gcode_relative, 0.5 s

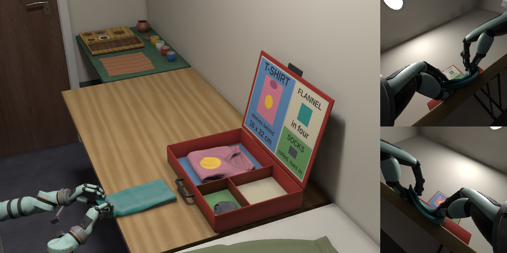R 558 -35 800, 82 41 -39, 38 11 92, 0, tips 14 38 105, 19 45 106, 4 54 102. L 554 45 798, 83 -42 -35, -33 13 -94, 11, tips 13 -26 105, 18 -52 106, 3 -46 106. Base. Camera 344 -1329 1882, 32 80 -51, 93 -38 -2

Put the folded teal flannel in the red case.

T1 G91 G1 X0.0 Y0.0 Z0.0 A0.0 B0.0 C0.0 S0.1
T2 G91 G1 X-1.8 Y-0.2 Z-1.0 A-0.1 B2.4 C0.1 S0.0
T2 M100 (thumb) -0.3 -2.6 -0.5
T2 M100 (index) 0.2 10.9 -1.6
T2 M100 (middle) -0.1 6.7 -0.2
